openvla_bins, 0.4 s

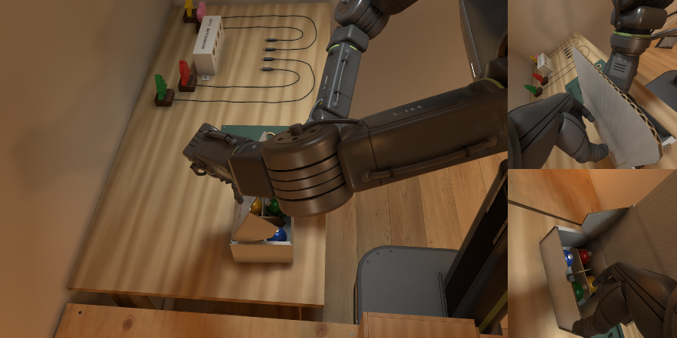R 77 43 1084, 8 39 92, -90 43 -10, 40, tips 12 3 105, 13 75 105, 5 36 62, -9 34 56, -18 34 49. L -26 46 986, 18 79 58, -8 60 -80, 25, tips 12 -13 104, 12 -65 105, 5 -37 62, -8 -34 56, -18 -33 50. Base. Camera 983, -10 -62 -78

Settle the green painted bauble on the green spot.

130 135 146 128 128 128 128 128 128 128 128 128 128 128 128 128 128 128 128 128 128 128 128 128 128 128 128 128 80 128 128 128 128 128 128 128 128 128 128 128 128 128 128 128 128 128 128
